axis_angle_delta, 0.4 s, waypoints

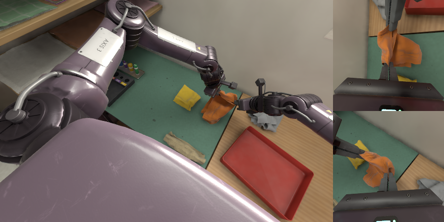R 634 -39 180, 42 43 -80, 72 -69 1, 3. L 633 73 181, 43 -24 -87, -89 1 -45, 2. Base. Head 35 59. Camera 113 39 747, 41 29 -86, 57 -82 0

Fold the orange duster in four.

right position: 2.4 0.0 -1.4; rotation: 0.44 -0.40 -0.81 3.0; gripper: 0.3
left position: 2.4 0.1 -1.4; rotation: -0.02 -1.00 0.01 3.1; gripper: 0.3
base: 0.0 0.0 0.0
